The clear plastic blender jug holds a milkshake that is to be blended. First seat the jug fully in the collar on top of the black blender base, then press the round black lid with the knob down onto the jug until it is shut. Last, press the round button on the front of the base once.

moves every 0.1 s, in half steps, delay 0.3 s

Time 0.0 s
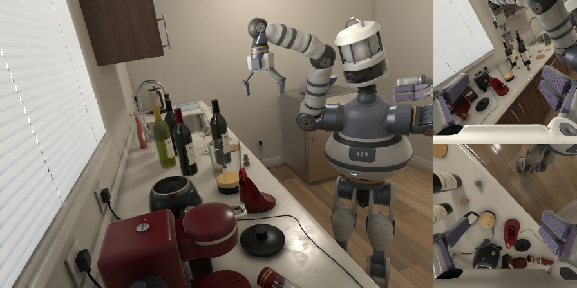C520 R537554505500600500584500445120e595529516 L622551448411507545544543579120e732578434

hold
R500504496501498498500
R499510487502492494493
R500524470505484489500
R499538450509474484492
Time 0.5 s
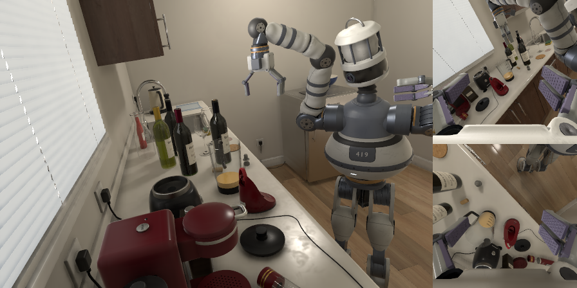C520 R537554505500600500584500446120e595529516 L622551448411507545544543579120e732578434

R501552435513464479500e462512477
R503562430515458476491e456516475
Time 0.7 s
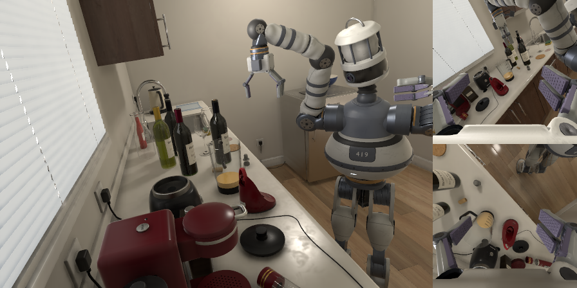C520 R537556502504600502586498450113e593529514 L622551448411507545544543579120e732578434

R508566434516456478500e457514478
R512568436517454481490e459516479
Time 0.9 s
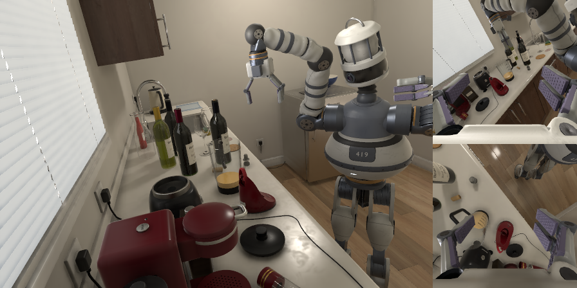C520 R537561495510599507592494460106e589531512 L622551448411507545544543579120e732578434

R515570443516452483500e466516482
R516572450515452485490e472518479
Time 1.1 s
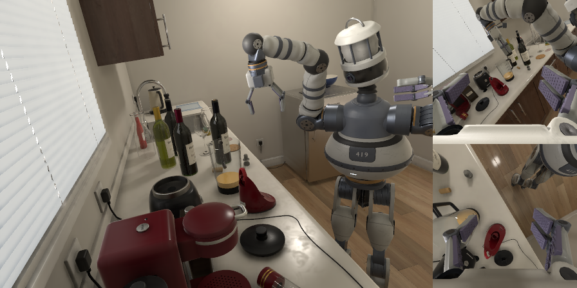C520 R537568489517597515596488474097e585533509 L622551448411507545544543579120e732578434

R517570464514452488500e479512487
R519568471513450490489e488512486
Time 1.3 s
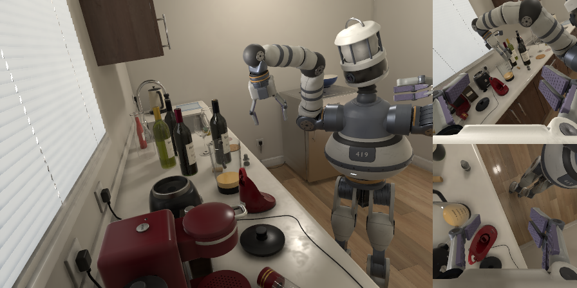C520 R539575483519595525598483489088e581534507 L622551448411507545544543579120e732578434

R519568480512448492500e505512483
R518564488509448495489e510504491
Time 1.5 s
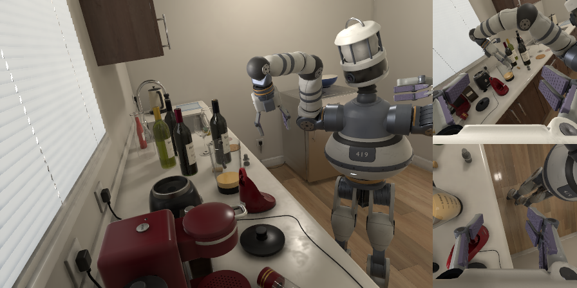C520 R541582479519592533598478505079e579536505 L622551448411507545544543579120e732578434

R518562499506448496500e511492509
R516558509505448498489e508486516
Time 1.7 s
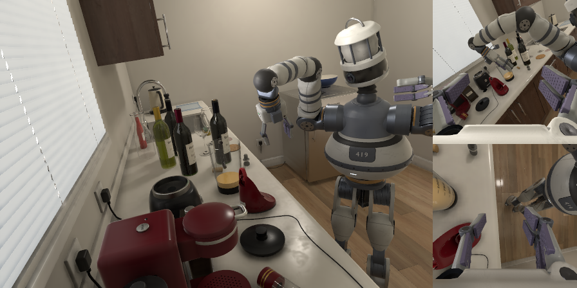C520 R542589477515590540594475521069e579537503 L622551448411507545544543579120e732578434

R515548517503448499500e519480523
R512548522502448501490e514478530
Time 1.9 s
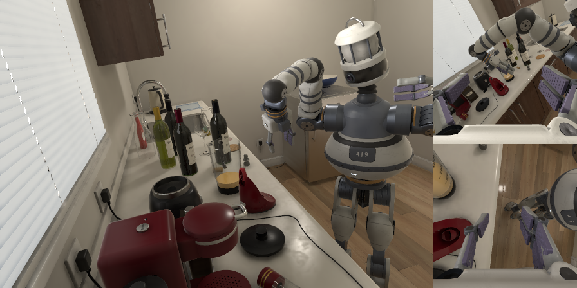C520 R544596476509589545589472537059e580537503 L622552448411507545544543579120e732578434

R505540528499448502500e513472542
R501534535497446503493e515470547
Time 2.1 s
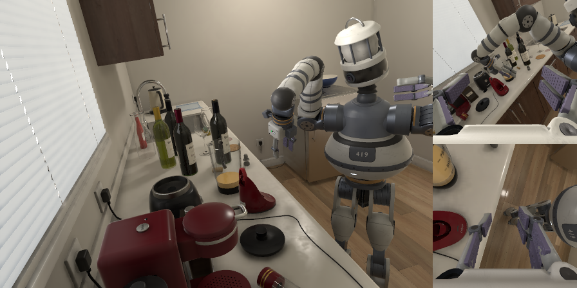C520 R546601478500588548580471553048e582535506 L622551448411507546544543579120e732578434

R494526541497450503500e513470553
R489518543498454504500e451472575
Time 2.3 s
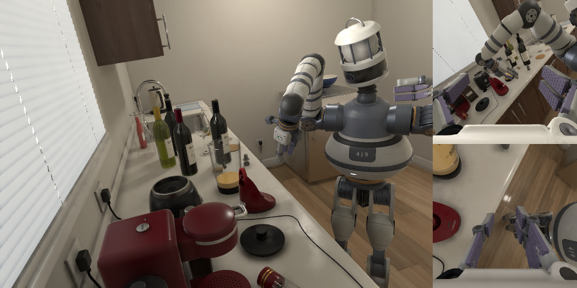C520 R546605481491588547569472566039e583533509 L622551448411507546544543579120e732578434

R482512542497456503500e387484600
R471508544493454506500e347508618
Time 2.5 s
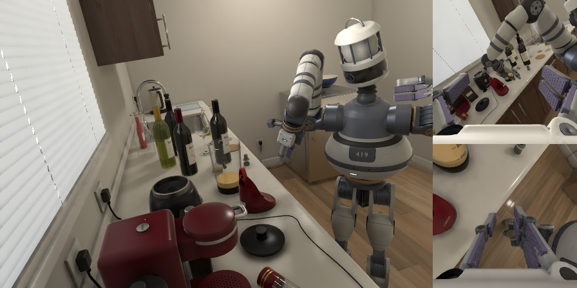C520 R546608485482588544556473578033e584530514 L622551448411507546544543579120e732578434

R460502548492452508500e341538622
R450492553491450511497e347566627
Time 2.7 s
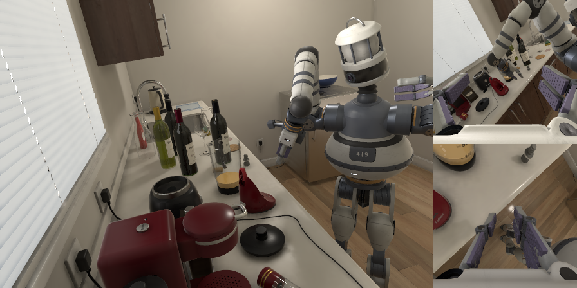C520 R545610489474588540543474586033e574527524 L622551448411507546544543579120e732578435

R438488554488450512500e361594630
R422482556486452514500e375628634
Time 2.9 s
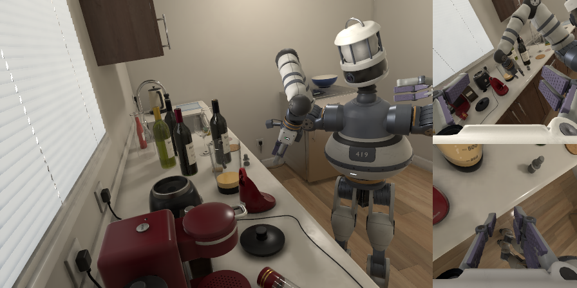C520 R541610494465588532528478593033e558531537 L622552448411507545544543579120e732578434

R409474557485454515500e392662633
R401466556482458518500e424678620
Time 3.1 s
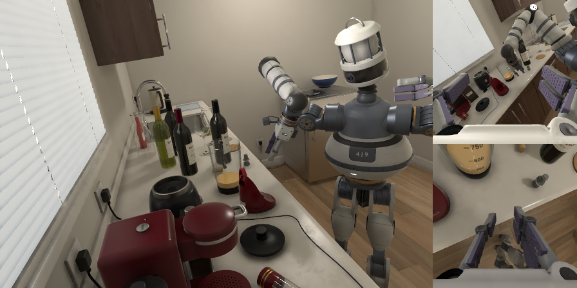C520 R535609499457588520512483598033e544539551 L622551448411507545544543579120e732578435

R400464553482462518500e456676599
R406466548483468519500e482652573
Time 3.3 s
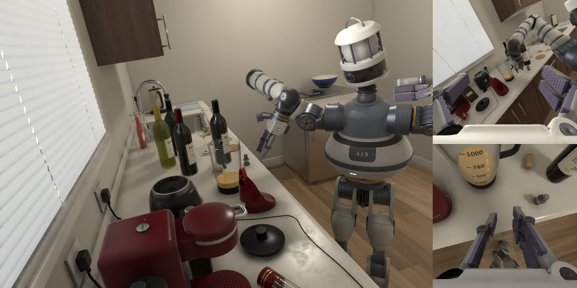C520 R527606505451587506495490599030e533555565 L622551448411507545544543579120e732578434

R417472539486476518500
R436476528489484515500
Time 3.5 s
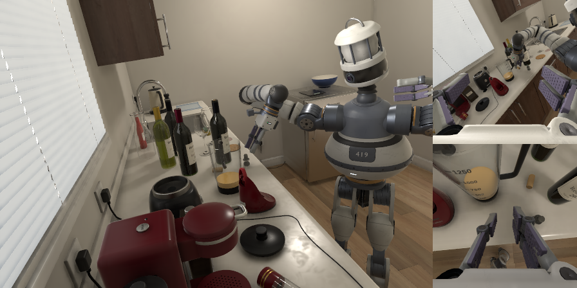C520 R517602510446584491481498598030e528574576 L622551448411507545544543579120e732578435

R460486518494490510500
R481494509
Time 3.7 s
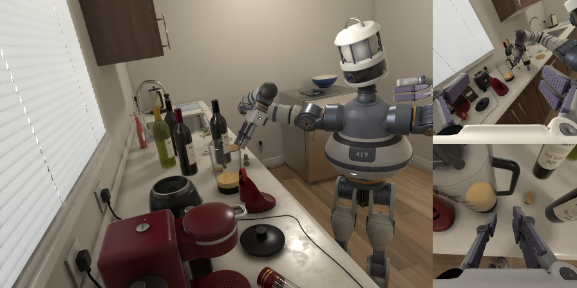C520 R508599514442579480472503596030e527588582 L622552448411507545544543579120e732578434

hold
hold
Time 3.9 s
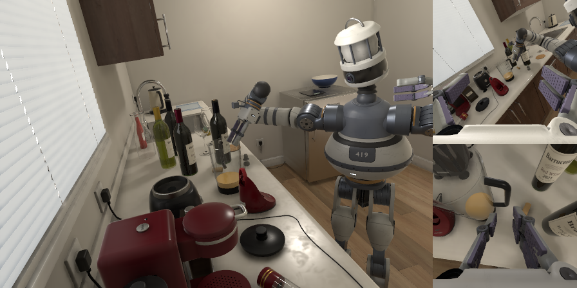C520 R504597516441577475468506595030e528593584 L622551448411507545544543579120e732578434

hold
hold
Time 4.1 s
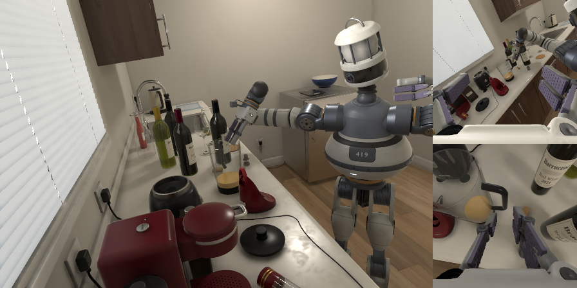C520 R503597516440576475468505594030e528594584 L622551448411507545544543579120e732578434

R494504498501500503500
R489510495500500506500
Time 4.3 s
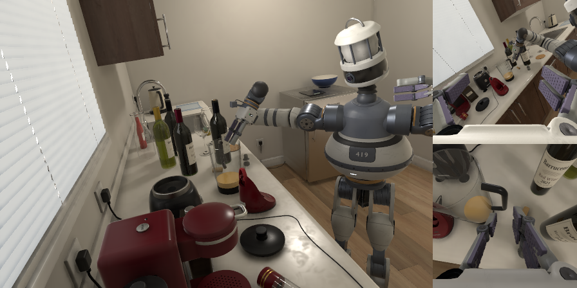C520 R503597516440576475468505595030e528594584 L622551448411507545544543579120e732578434

R478520491495500513500
R469528487492500518500e508534516
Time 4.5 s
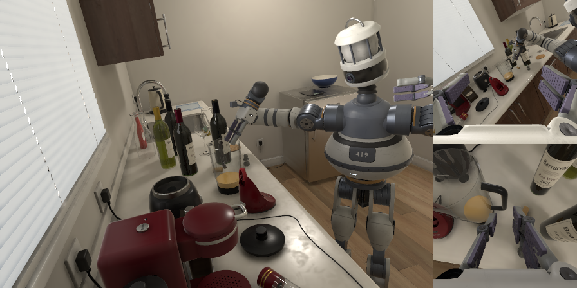C520 R502597516439576476468504595030e528594584 L622551448411507545544543579120e732578434

R461534484490500524500e515536521
R461538484491502527500e518534525
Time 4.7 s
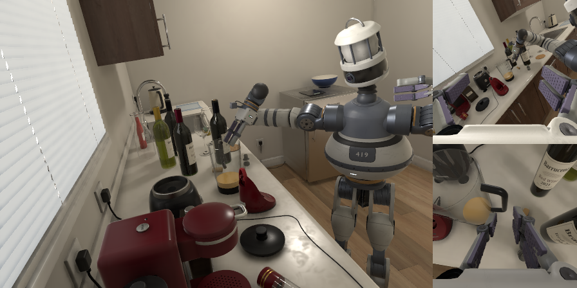C520 R500599515437573475468504594030e529596584 L622551448411507545544543579120e732578434

R465536485492500525500e519532523
R472526488492500518500
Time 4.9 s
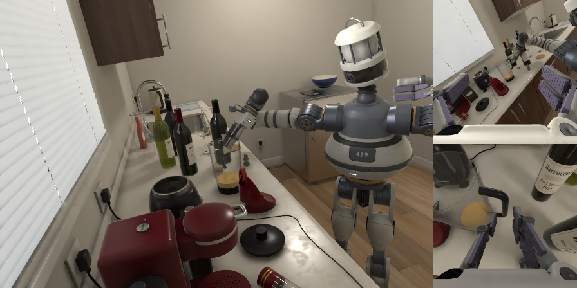C520 R497602514431567473467505594030e530599586 L622551448411507545544543579120e732578434

R481520494495500513500
R487516495496500509500
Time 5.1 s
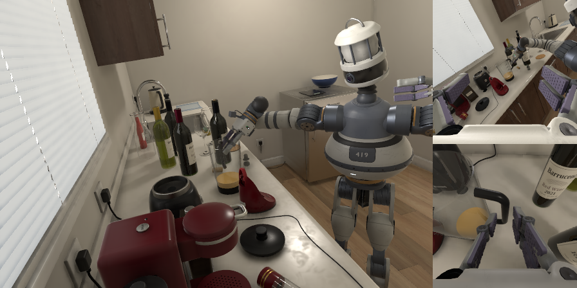C520 R493606512425560472467504594030e532602588 L622551448411507545544543579120e732578434

R493508497
hold
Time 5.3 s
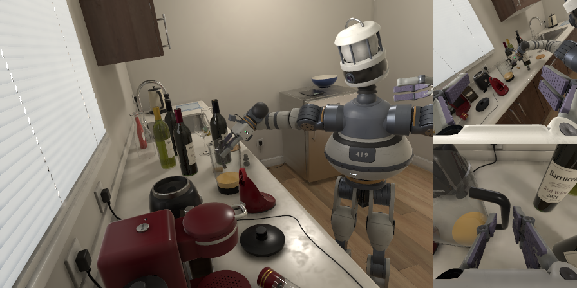C520 R491608511423556471467504594030e533604590 L622551448411507545544543579120e732578434

R500500500499500502500
R500500500499500502470
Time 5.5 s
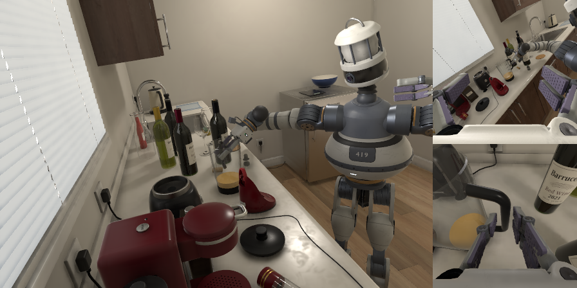C520 R490609511421554470467504594030e533605590 L622551448411507545544543579120e732578434

hold
hold
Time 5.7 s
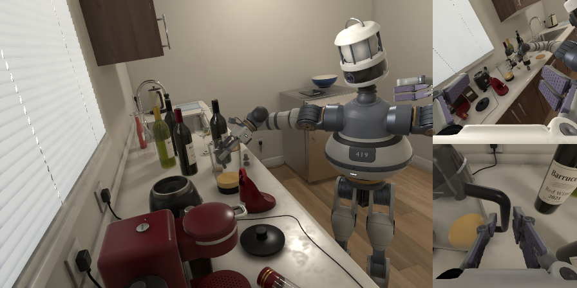C520 R490609511421554470467504594030e533605590 L622551448411507545544543579120e732578434

hold
hold
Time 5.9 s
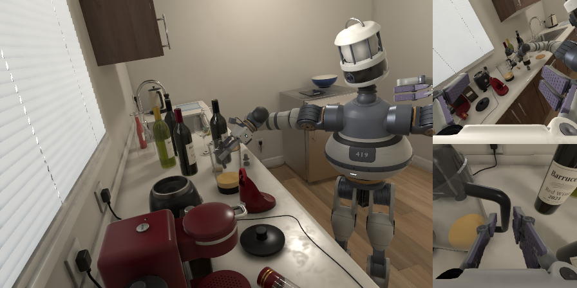C520 R490609511421553470467504594029e533605590 L622551448411507545544543579120e732578434

hold
R500498500
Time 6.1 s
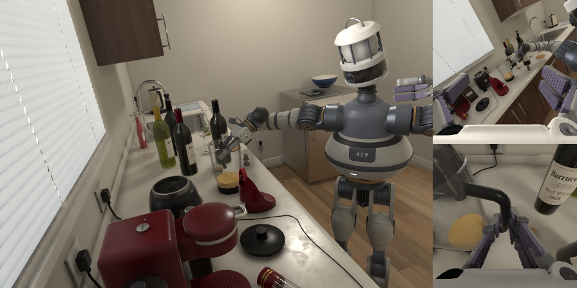C520 R490609511421553470467505594013e534605590 L622551448411507545544543579120e732578434

R500492500
R500484500
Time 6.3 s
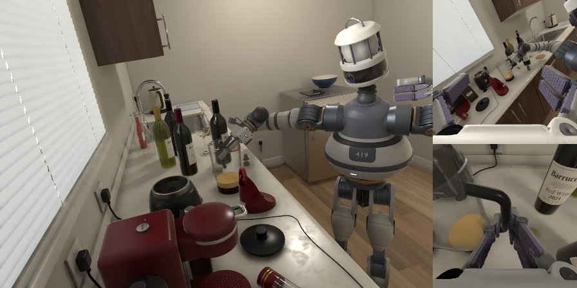C520 R490609511421553470467505594013e534605590 L622551448411507545544543579120e732578434

R500472500
R500462500
